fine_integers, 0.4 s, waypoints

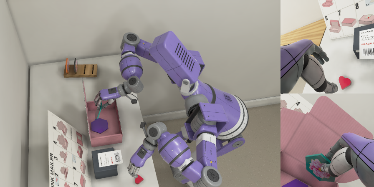R 561 -35 158, 49 0 -87, 87 1 49, 0, tips 16 38 124, 21 55 126, 4 53 125, -13 50 121. L 427 319 133, -1 -1 -100, -80 -60 2, 62, tips 15 -9 124, 21 -85 125, 4 -85 125, -13 -86 122. Base. Camera 566 1080 1559, -12 -64 -76, -98 18 1
56148,-3496,15761,19272,19419,5060,39,1642,3819,12395,2074,5462,12640,396,5254,12455,-1255,4973,12116,42671,31924,13303,27950,-14013,-94,6162,1490,-877,12444,2078,-8537,12548,418,-8540,12522,-1265,-8616,12186,0,0,0

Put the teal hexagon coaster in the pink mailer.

57071,-2756,9343,19215,19437,5109,0,1672,7119,10696,1946,3040,11439,473,4612,12145,-1204,4548,11970,42628,31826,13273,27938,-14013,-86,6189,1501,-848,12444,2077,-8601,12547,416,-8548,12525,-1266,-8599,12185,-93,-9,-1
